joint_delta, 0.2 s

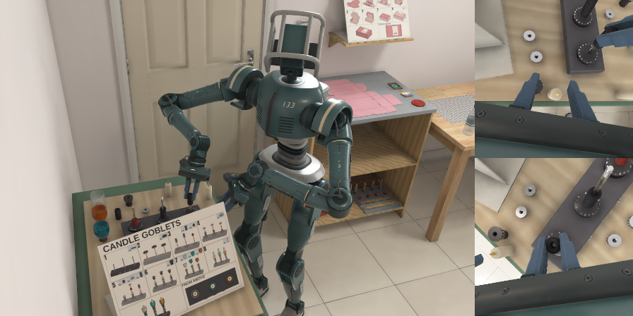R joints 69 44 -85 118 -132 70 55, 470 -110 982, 46 19 -87, 39 -92 1, 19. L joints 57 37 -76 121 -140 68 43, 438 25 986, 46 -40 -79, -65 -76 1, 45. Torso joints 485. Base. Camera 1420 933 2115, -63 -54 -56, -67 75 3

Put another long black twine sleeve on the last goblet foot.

R474497489487468479504491 B500500500
